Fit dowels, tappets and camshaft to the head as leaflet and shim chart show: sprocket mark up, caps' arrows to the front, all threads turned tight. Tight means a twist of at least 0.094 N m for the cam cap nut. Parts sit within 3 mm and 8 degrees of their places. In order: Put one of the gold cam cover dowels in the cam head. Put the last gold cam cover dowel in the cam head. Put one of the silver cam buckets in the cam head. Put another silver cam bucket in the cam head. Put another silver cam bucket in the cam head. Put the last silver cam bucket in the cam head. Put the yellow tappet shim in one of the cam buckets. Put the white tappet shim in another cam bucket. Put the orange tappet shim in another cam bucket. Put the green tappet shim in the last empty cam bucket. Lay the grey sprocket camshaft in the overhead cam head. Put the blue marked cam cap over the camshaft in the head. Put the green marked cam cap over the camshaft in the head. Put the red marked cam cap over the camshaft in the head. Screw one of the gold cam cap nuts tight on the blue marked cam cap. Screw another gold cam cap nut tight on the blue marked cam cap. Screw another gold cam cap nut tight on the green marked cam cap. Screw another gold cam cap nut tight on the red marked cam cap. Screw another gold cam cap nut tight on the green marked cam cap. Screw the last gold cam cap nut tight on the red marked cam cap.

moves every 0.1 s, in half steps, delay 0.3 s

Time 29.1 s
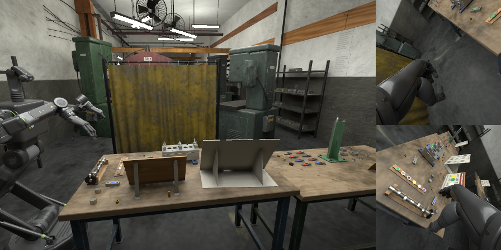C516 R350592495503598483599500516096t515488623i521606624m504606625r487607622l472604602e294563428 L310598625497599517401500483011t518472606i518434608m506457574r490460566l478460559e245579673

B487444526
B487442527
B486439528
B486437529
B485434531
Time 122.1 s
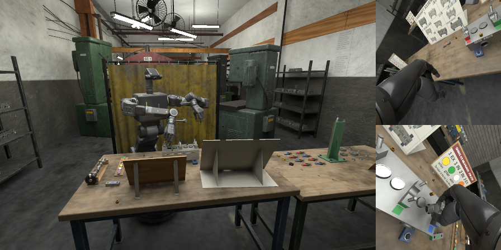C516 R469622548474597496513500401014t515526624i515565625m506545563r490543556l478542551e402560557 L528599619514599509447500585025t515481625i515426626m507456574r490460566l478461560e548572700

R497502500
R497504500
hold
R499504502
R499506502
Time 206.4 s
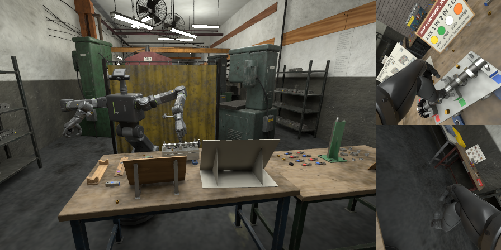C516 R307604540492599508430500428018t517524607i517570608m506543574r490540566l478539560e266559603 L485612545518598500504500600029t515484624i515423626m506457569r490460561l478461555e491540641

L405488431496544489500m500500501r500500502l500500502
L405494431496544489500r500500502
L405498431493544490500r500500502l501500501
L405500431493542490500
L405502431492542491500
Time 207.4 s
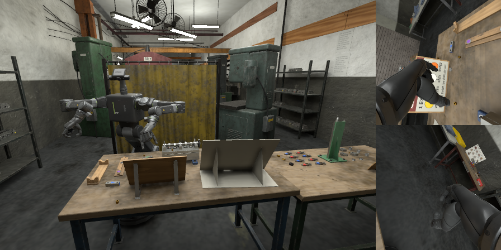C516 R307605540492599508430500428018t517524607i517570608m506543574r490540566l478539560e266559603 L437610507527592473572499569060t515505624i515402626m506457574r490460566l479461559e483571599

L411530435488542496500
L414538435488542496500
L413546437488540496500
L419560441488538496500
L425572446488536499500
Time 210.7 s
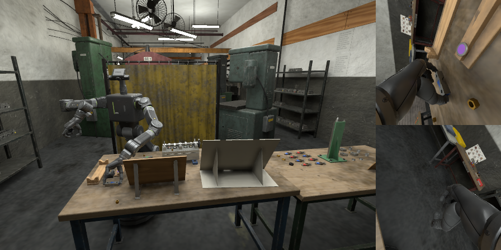C516 R307605540492599508430500428018t517524607i517570608m506543574r490540566l478539560e266558603 L394650473503583444600500505047t515495624i515409626m506457574r490460566l479461559e442598571

Lt500487500i500513501m500500497r500500497l500500497
Lt501483499i501518500
Lm500500497r500500497l501500497
Lt501482499i501518500m500500497r500500497
Lt500482499m500500497l501499498
Lm500500497r500500497l500500498
Lm500500497l500500498
Lm500500497r500499497l500500498
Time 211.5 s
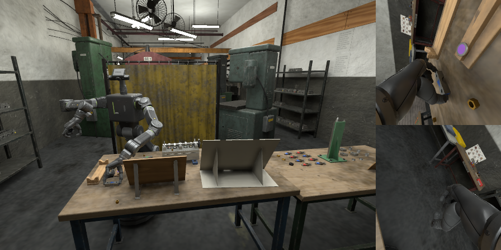C516 R307605540492599508430500428018t517524607i517570608m506543574r490540566l478539560e266558603 L394650473503583444600500505045t515493624i515410626m507457568r490460561l479460555e442598571

hold
L498488503m500499497l500499498
L499476502r500499499
L500454503500498500500e516478495
L504438508500496500500e528470499
L514416521500488500500r499499499l500499500
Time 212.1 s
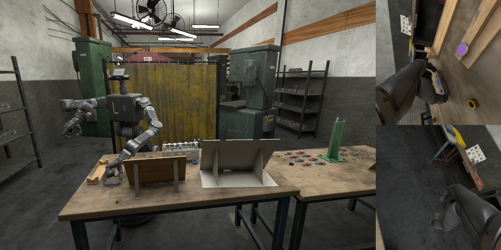C516 R307605540492599508430500428018t517524607i517570608m506543574r490540566l478539560e266558603 L394649473503583444600500505045t515493624i515410626m507456564r490459557l479460552e442598571

L525402534500480500500
L538402549500470500500
L549412562500462500500
L555426569500458500500
L557438573502454501500
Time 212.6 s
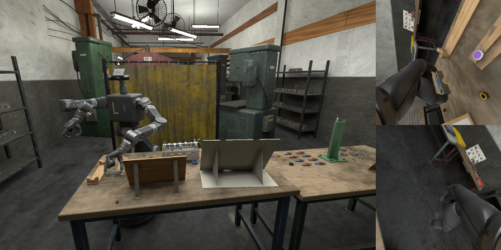C516 R307605540493599508430500428018t517524607i517570608m506543574r490540566l478539560e266558603 L398631478509583445599500516045t515493624i515410626m507456563r490458556l478458551e457588575

L559448577502452501500
L561456576500452500500
L562464577500450500500
L564468578502448501500
L565472579502448501500
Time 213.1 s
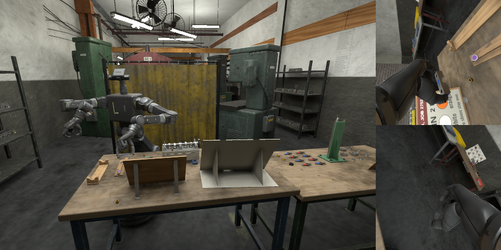C516 R307605540493599508430500428018t517524607i517570608m506543574r490540566l478539560e266558603 L414614496529583452585500552045t515493624i515410626m507456563r490457556l478458551e475579588

L567478578503450500500
L567482578503448500500
L568486576501448498500
L569490577501448498500
L568492579503448500500
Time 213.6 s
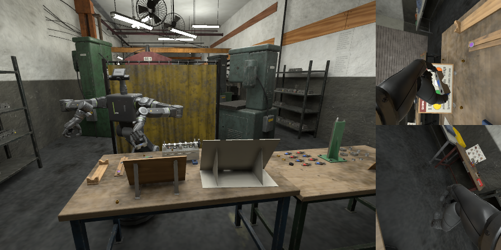C516 R307605540493599508430500428018t517524607i517570608m506543574r490540566l478539560e266559603 L432608516547583469554500584045t515493624i515410626m507456563r490457556l478458551e484569601

L568496579503448500500
L569502577503448500500
L563508570503454500500
L553512560503460500500
L534518538503474500500
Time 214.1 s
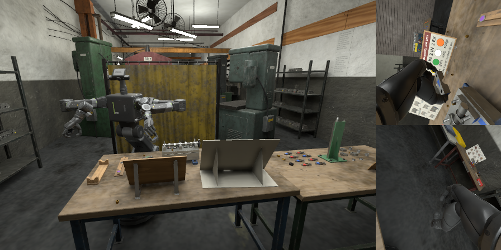C516 R307605540492599508430500428018t517524607i517570608m506543574r490540566l478539560e266559603 L448606534555583490516501599045t515493624i515410626m507456563r490457556l478458551e489561610

L516522519501486498500
L504516505500496500500
hold
hold
hold
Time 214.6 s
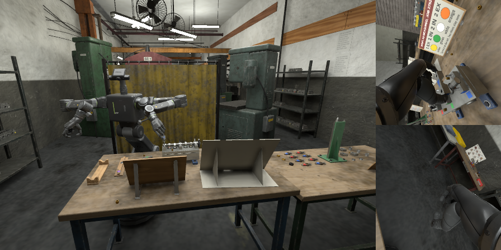C516 R307604540492599508430500428018t517524607i517570608m506543574r490540566l478539560e266559603 L460610547556583507487500599045t515493624i515410626m507456563r490457556l478458551e490554617

hold
hold
hold
L497498500
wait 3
L498498503
L495502506500502500500
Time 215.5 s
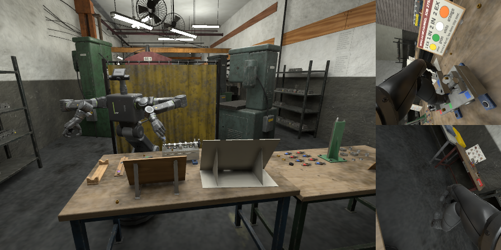C516 R307604540492599508430500428018t517524607i517570608m506543574r490540566l478539560e266559603 L460611547555583507488500599045t515493624i515410626m507456563r490457556l478458551e490555617

L495504506
L496504505
L498502503
L499502502
L499502502
L499504502t502482499m500499500
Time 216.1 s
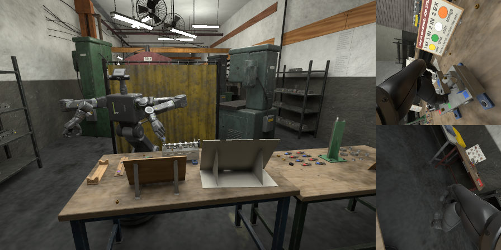C516 R307604540492599508430500428018t517524607i517570608m506543574r490540566l478539560e266559603 L459612548555583507489500599045t515493624i515410626m507456563r490457556l478458551e490554617

L499504502
L499506502
L496508502
L496510502
L499510502
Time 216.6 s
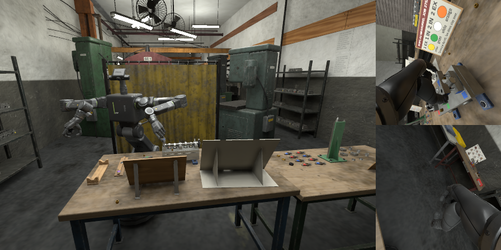C516 R307604540492599508430500428018t517524607i517570608m506543574r490540566l478539560e266559603 L459614548556583507489500599046t516493624i515410626m507455563r490457556l478458551e490555616

L499510502
L499508502
L499508502
L499508502
L496508502
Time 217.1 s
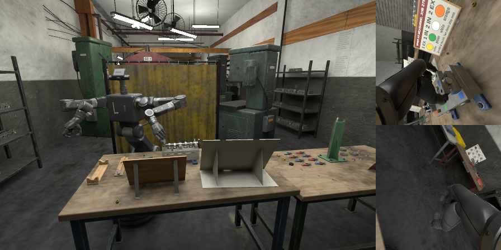C516 R307604540492599508430500428018t517524607i517570608m506543574r490540566l478539560e266559603 L459617548555583507489500599046t515493624i515410626m507455563r490457556l478458551e490555616

L496506502
L499504502
L499502502
hold
hold
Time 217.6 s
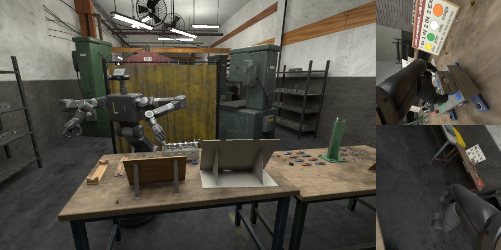C516 R307604540492599508430500428018t517524607i517570608m506543574r490540566l478539560e266559603 L459620548555583507489500599046t515493624i515410626m507455563r490457556l478458551e490556615

L497496500t501489500i501510500
Lt500498500i500502500
Lt500501500i500499500
L497494500t500501500i500499500
L499486502t500502500i500498500
L499474502t500502500i500498500
L499454502t500508500i500494500m500501503r500501502l500501502
L498442503i500496500m500502507r501503503l501502503e505494516
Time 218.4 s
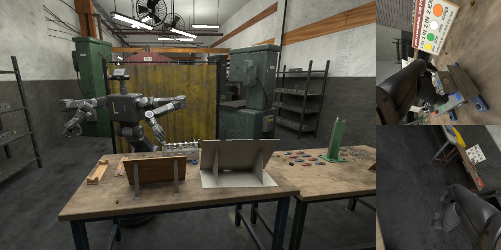C516 R307604540492599508430500428018t517524607i517570608m506543574r490540566l478539560e266559603 L459619548555583507489500599050t515496624i515408626m507455563r490457556l478458551e490556615

L498448503t500505500m500502507r500502506l501502505
L499466502m500500506r500501504l500500504
L499480502m500500504l500500502
Lm500500503r500500502l500500502
Lr500500502
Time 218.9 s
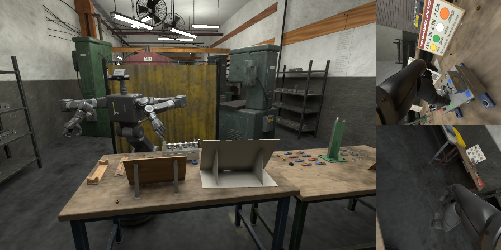C516 R307604540492599508430500428018t517524607i517570608m506543574r490540566l478539560e266559603 L459608548555583506489500599059t515504624i515403626m507457571r490460562l478460556e491555617

L499498502r500500502l500500502
Lm500500501r500500502
Lr500500502l501500501 B499502500
B496509500
B491519501
B487529501
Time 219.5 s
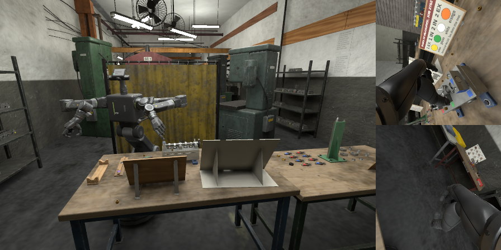C516 R308605540493599508430500428018t517524607i517570608m506543574r490540566l478539560e266559603 L459607548556583507489500599059t515504624i515403626m507457574r490460565l478460559e491555618

B483538501
B480545501
B477550502
B476553502
B474556501
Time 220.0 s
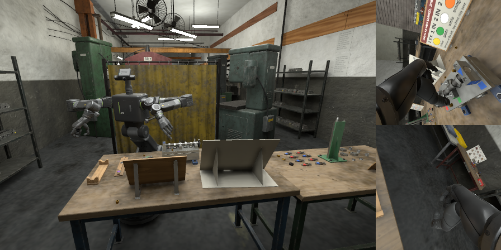C516 R326604542493599508431500428018t517524607i517570608m506543574r490540566l478539560e285559605 L478607550556583507488500599059t515504624i515403626m507457574r490460566l479460559e510554620

B474557501
B475556502
B477551502
B479546501
B482541501
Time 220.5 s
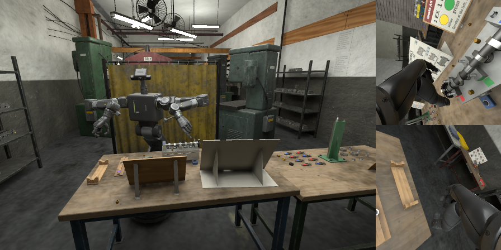C516 R361604545492599508431500428018t517524607i517570608m506543574r490540566l478539560e318559608 L512608554555583507488500599059t515504624i515403626m507457574r490460566l479460559e543555624

B486532501
B489523501
B494513500
hold
hold
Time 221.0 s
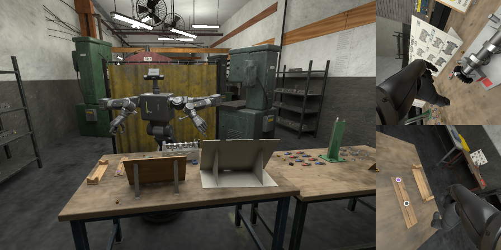C516 R383604547492599508431500427018t517524607i517570608m506543574r490540566l478539560e339559610 L535608557555583507487500599059t515504624i515403626m507457574r490460566l479460559e565555627

hold
hold
hold
hold
hold
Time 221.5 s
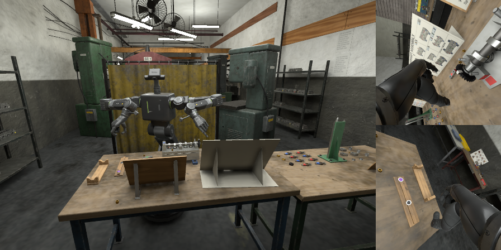C516 R383605547493599508431501427018t517524607i517570608m506543574r490540566l478539560e341559610 L534607557556583507487500599059t515504624i515403626m507457574r490460566l479460559e566555627

hold
hold
hold
L497484500
L493468500500502500500t500501500i500499500
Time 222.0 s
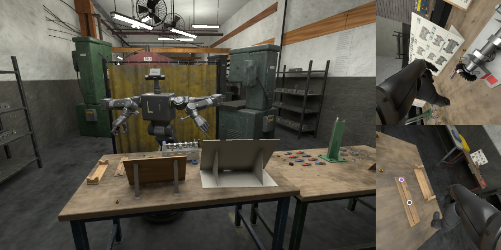C516 R384604547492599508431500427018t517524607i517570608m506543574r490540566l478539560e341559610 L535607557555583507487500599059t515504624i515403626m507457574r490460566l479460559e566555627

L472452491500510503500
L446444482499520504500
L418450473500528507500
L401462468500536510500
L392476466502538511500
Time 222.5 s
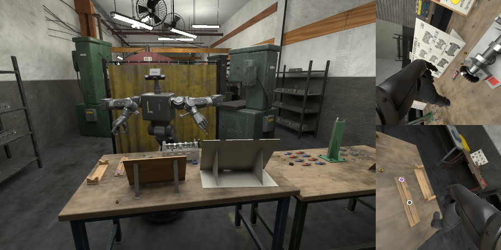C516 R384604547492599508431500427018t517524607i517570608m506543574r490540566l478539560e341559610 L530599555554584503494500600060t515505624i515402626m507457574r490460566l479460559e565557625

L390484470502540511500
L385492476502540511500
L385498483502538511500
L384506490503538510500
L384512498503538510500e451532443
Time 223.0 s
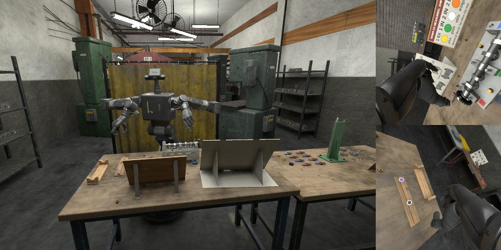C516 R384605547492599508431500427018t517524607i517570608m506543574r490540566l478539560e341559610 L503594546545589488527499596061t515505624i515402626m507457574r490460566l479460559e557571606

L382518504504538511500
L383522509504536511500
L386530514506534509500
L386536519504534508500
L388542523505534506500
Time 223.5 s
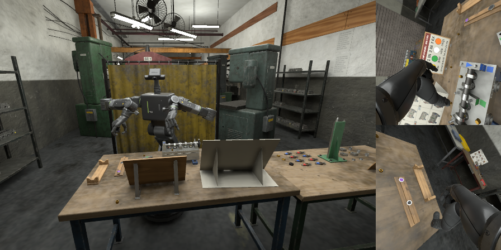C516 R384605547492599508431500427018t517524607i517570608m506543574r490540566l478539560e341559610 L472598545531593479557500582061t515505624i515402626m507457574r490460566l479460559e543580590

L392550526505532506500
L397562527505530506500
L402572527505528506500
L411586525506526505500
L425598523505522504500e465550506
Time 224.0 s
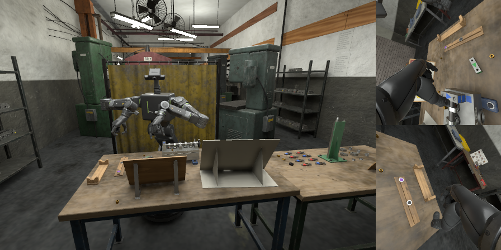C516 R384605547492599508431500427018t517524607i517570608m506543574r490540566l478539560e341559610 L444611550519595476578500562061t515505624i515402626m507457574r490460566l479460559e527592582

L450602517502514504500e482546517
L470596510500508503500
L488574506
L496548505
L500522503
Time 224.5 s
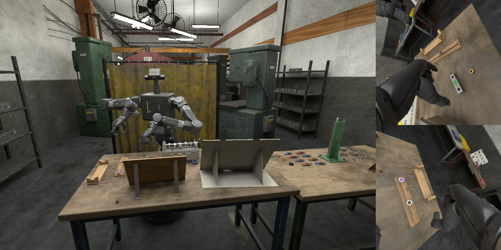C516 R384605547492599508431500427018t517524607i517570608m506543574r490540566l478539560e341559610 L427635555513596477587500549060t515505624i515402626m507457574r490460566l479460559e518604584

hold
hold
hold
hold
hold
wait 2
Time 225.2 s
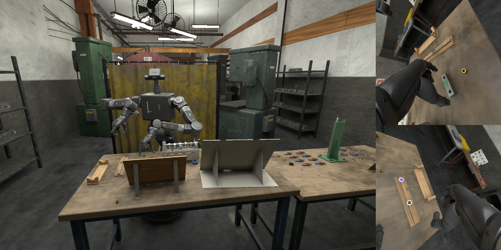C516 R384605547492599508431500427018t517524607i517570608m506543574r490540566l478539560e341559610 L426642555512597477588500548060t515505624i515402626m507457574r490460566l479460559e519607586

L500508503
L500518503500502500500
L500530503
L499532502
L500528503
L499518502
L499508502500500500500
hold
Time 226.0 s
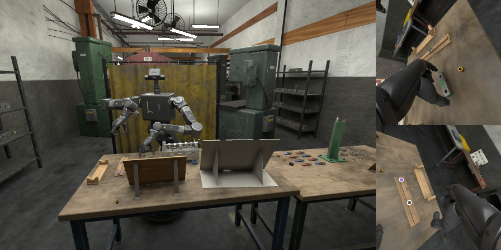C516 R384605547492599508431500427018t517524607i517570608m506543574r490540566l478539560e341559610 L427648555512597477588500548060t515505624i515402626m507457574r490460566l479460559e520609588

hold
Lt500497500i500502500
Lt500495500i500504500
Lt500495500i500504500
Lt500495500i500504500
Lt500495500i500504500
Lt500495500
Lt500495500i500503500
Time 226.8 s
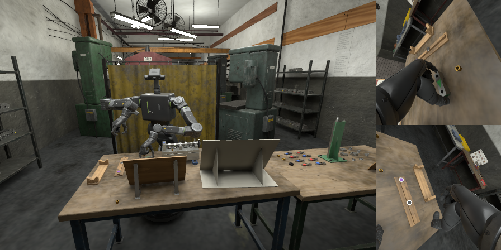C516 R384605547492599508431500427018t517524607i517570608m506543574r490540566l478539560e341559610 L427650555512597477588500548051t515498624i515408626m507457574r490460566l479460559e519610588

Lt500499500i500499500
Lt500494500i500506500m500500499r500500499
L500498503t500487500i500514500m500500497r500500497l500500497
Lt500483500i501518500
Lm500500497r500500497
L499498502t501481499i501518500m500500497r500500497l501499498
Lm500500497l501499498
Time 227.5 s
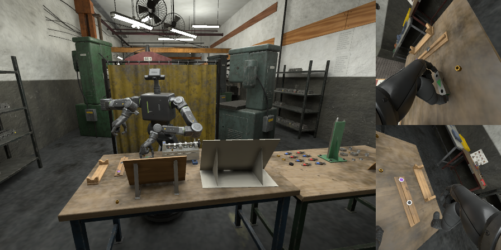C516 R384605547492599508431500427018t517524607i517570608m506543574r490540566l478539560e341559610 L427650555512597477588500548046t515495624i515411625m507457572r490460564l479460557e520610588

Lm500500497r500500497l500499498
Li501519499m500500497l500500498
L499492502m500500497r500499497l500500498
L500482503
L500462503i502518500m500500497l500499498
L503442502500498500500
